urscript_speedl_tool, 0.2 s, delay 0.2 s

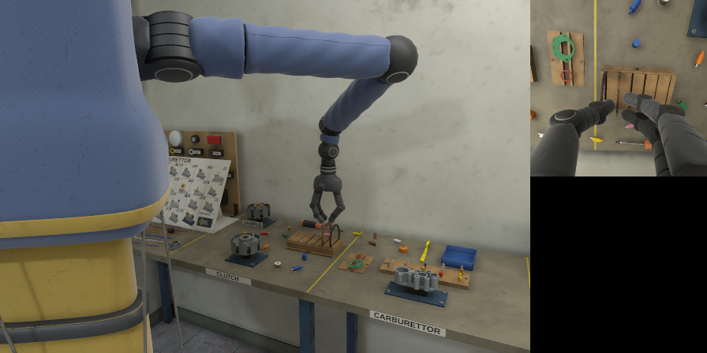R 219 497 1419, -3 100 3, -86 -4 51, 11, tips 0 -17 176, 15 17 178, -15 16 178. Base. Camera 632, -1 22 97, 100 4 0

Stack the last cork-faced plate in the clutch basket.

speedl(in_tool([0.001, 0.003, 0.035, 0.00, 0.00, 0.00]), a=5)
rq_move(236)
set_thumb([0.000, 0.000, 0.000])
set_index([0.000, 0.000, 0.000])
set_middle([0.000, 0.000, 0.000])
set_base([0.000, 0.000, 0.00])
